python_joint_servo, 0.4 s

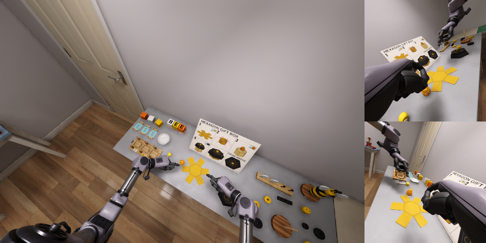R joints -14 7 99 63 -62 -60, 353 -138 137, 3 41 -91, 64 69 33, 0, tips 32 78 94, 26 110 121, 5 40 64, -11 38 59, -27 36 55. L joints -12 10 92 70 -60 -67, 351 158 107, 3 -42 -91, -64 69 -34, 0, tips 33 -78 95, 26 -110 121, 5 -40 64, -11 -37 59, -27 -36 55. Torso joints 728. Base. Camera 224 23 996, 49 18 -85, 35 -94 0
right.servo_j([-0.240, 0.125, 1.736, 1.101, -1.085, -1.054])
right.gripper.move(0.000)
right.move_thumb(0.032, 0.078, 0.094)
right.move_index(0.026, 0.110, 0.121)
right.move_middle(0.005, 0.040, 0.064)
right.move_ring(-0.011, 0.038, 0.059)
right.move_little(-0.027, 0.036, 0.055)
left.servo_j([-0.208, 0.181, 1.600, 1.215, -1.043, -1.163])
left.gripper.move(0.000)
left.move_thumb(0.033, -0.078, 0.095)
left.move_index(0.026, -0.110, 0.121)
left.move_middle(0.005, -0.040, 0.064)
left.move_ring(-0.011, -0.037, 0.059)
left.move_little(-0.027, -0.036, 0.055)
torso.move(0.728)
base.move(0.000, 0.000, 0.000)

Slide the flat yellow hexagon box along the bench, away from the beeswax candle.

right.servo_j([-0.241, 0.126, 1.737, 1.103, -1.085, -1.055])
right.move_thumb(0.033, 0.078, 0.095)
right.move_ring(-0.011, 0.037, 0.059)
left.servo_j([-0.209, 0.181, 1.601, 1.213, -1.044, -1.163])
base.move(0.031, -0.046, 0.136)
